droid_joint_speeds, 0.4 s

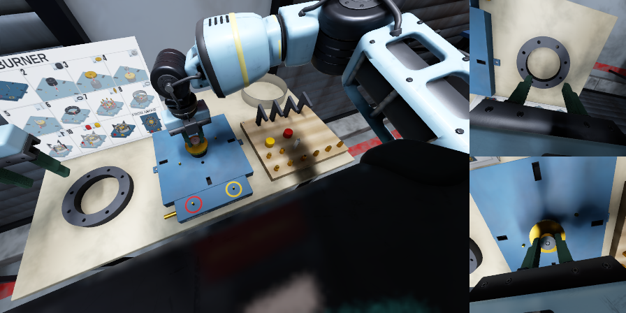R joints 130 13 -108 89 -78 75 69, 509 -25 61, -1 0 -100, 6 -100 0, 29. L joints 127 60 -91 111 96 -95 51, 475 304 135, 0 1 -100, 0 100 1, 60. Torso joints 382. Base. Head -22 58. Camera 187 -26 445, 49 -20 -85, -37 -93 0

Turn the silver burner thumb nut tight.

[0.08, -0.01, -0.11, 0.01, 0.09, -0.10, 2.00, 1.00, 0.00, 0.00, 0.00, 0.00, 0.00, 0.00, 0.00, 0.45, 0.002, 0.000, 0.000, 0.000, 0.00, 0.00]
